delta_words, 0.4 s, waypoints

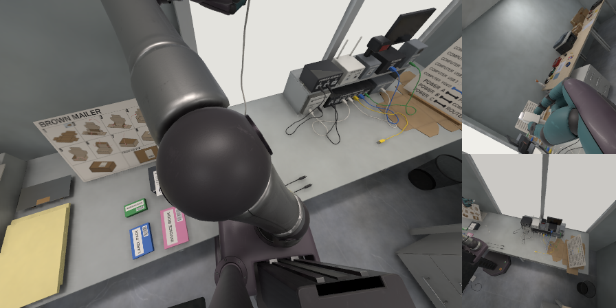R 49 81 421, 76 1 65, 65 0 -76, 4, tips 16 34 125, 16 61 125, 7 45 62, -10 43 56, -22 42 50. Base. Head -6 61. Camera 750, 0 87 49, 100 0 0

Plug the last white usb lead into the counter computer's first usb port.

R up 1 near 3 tipaway 1 cw 1 close 4t501512497i502489497m500500500r500500500l501500500 B500500500
